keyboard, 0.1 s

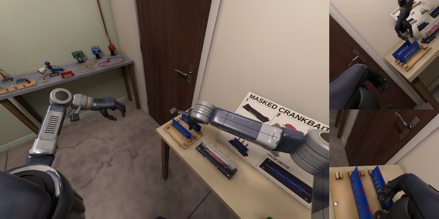R 135 498 422, 1 100 1, 16 -1 99, 18, tips 15 30 125, 24 63 125, 7 63 125, -10 40 66, -22 39 60. L -233 451 443, 31 94 14, -85 34 -40, 30, tips 15 -24 124, 24 -69 125, 6 -70 125, -10 -40 66, -21 -39 60. Base. Camera 614, 0 68 74, 100 0 0

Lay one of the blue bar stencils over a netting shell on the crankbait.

R> a6 w6 e7
